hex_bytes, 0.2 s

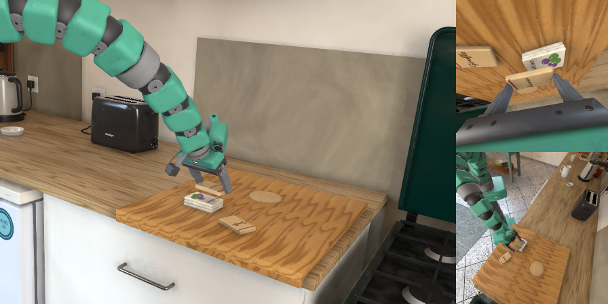R -7 372 1119, 33 82 47, -82 0 57, 83. Camera 1387, 2 25 97, 100 -9 0

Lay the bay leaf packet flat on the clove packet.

85C6267898C07FF91B561
